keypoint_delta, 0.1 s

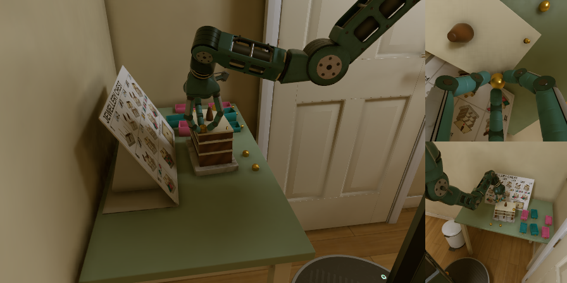R -31 375 761, 0 100 -1, 28 -1 -96, 23, tips 0 -18 151, 18 10 152, -17 10 152. Base. Camera 1331, 0 49 87, 100 1 0

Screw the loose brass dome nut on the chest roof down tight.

R499501500479500493521500507t500499500i500499500m500500500 B500500500
